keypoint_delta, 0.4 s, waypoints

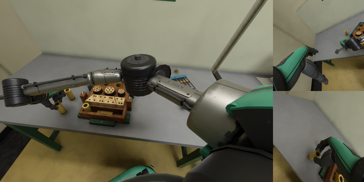R -347 427 291, 0 100 0, -24 0 97, 23, tips 15 29 124, 24 67 125, 6 67 125, -10 40 58, -21 40 52. L -464 108 90, 0 100 0, 32 0 -95, 96, tips 15 12 123, 21 -106 124, 4 -106 125, -13 -107 122, -28 -104 102. Base. Head -28 43. Camera 504, 3 74 67, 100 -4 0

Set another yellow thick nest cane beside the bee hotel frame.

R501457500496501515503501486t500511497i499494499m500495498r500501499l500501499 B500500500
